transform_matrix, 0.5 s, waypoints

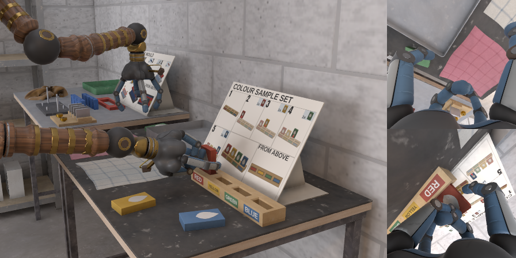R 762 -294 73, 92 20 -33, 33 5 94, 0, tips 0 20 148, 49 -1 179, 0 -23 111, -49 0 179. L 659 240 136, 0 0 -100, 0 -100 0, 94, tips 0 139 161, 67 0 179, 0 26 113, -67 0 179. Base. Camera 374 -1431 487, 28 92 -26, 96 -30 -1
right matrix: -0.206 0.329 0.922 0.762 0.978 0.054 0.200 -0.294 0.016 0.943 -0.333 0.073; gripper: 0.000; thumb: 0.000 0.020 0.148; index: 0.049 -0.001 0.179; middle: 0.000 -0.023 0.111; ring: -0.049 0.000 0.179
left matrix: 1.000 0.000 -0.002 0.659 0.000 -1.000 0.002 0.240 -0.002 -0.002 -1.000 0.136; gripper: 0.094; thumb: 0.000 0.139 0.161; index: 0.067 0.000 0.179; middle: 0.000 0.026 0.113; ring: -0.067 0.000 0.179
base: 0.000 0.000 0.000

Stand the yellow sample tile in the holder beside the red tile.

right matrix: -0.206 0.364 0.908 0.744 0.978 0.063 0.197 -0.299 0.015 0.929 -0.369 0.078; thumb: 0.000 0.031 0.134; middle: 0.000 -0.025 0.111
left matrix: 1.000 0.000 -0.001 0.659 0.000 -1.000 0.001 0.240 -0.001 -0.001 -1.000 0.136; thumb: 0.000 0.138 0.161; index: 0.068 0.000 0.180; middle: 0.000 0.026 0.114; ring: -0.068 0.000 0.179
